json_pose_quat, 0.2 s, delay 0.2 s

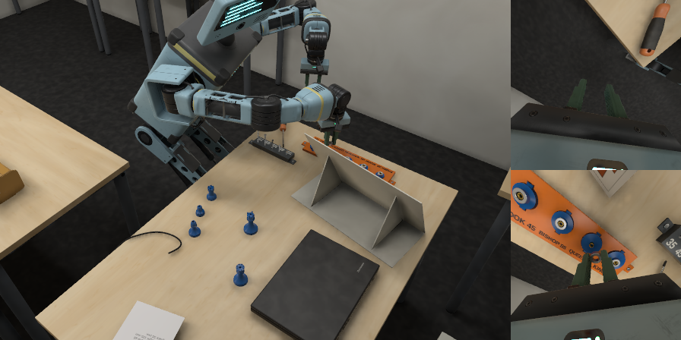R 586 -21 803, 0 0 -100, -80 -60 1, 19. L 433 228 864, 0 0 -100, -96 -27 0, 34. Base. Camera 815 -1345 1898, -27 67 -69, 93 38 0
{"right": {"position": [0.586, -0.021, 0.803], "rotation": [0.003, 0.893, -0.450, -0.001], "gripper": 0.019}, "left": {"position": [0.433, 0.228, 0.864], "rotation": [0.001, 0.797, -0.604, -0.001], "gripper": 0.034}, "base": [0.000, 0.000, 0.000]}

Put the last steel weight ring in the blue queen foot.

{"right": {"position": [0.598, -0.028, 0.792], "rotation": [0.003, 0.932, -0.363, -0.001], "gripper": 0.000}}
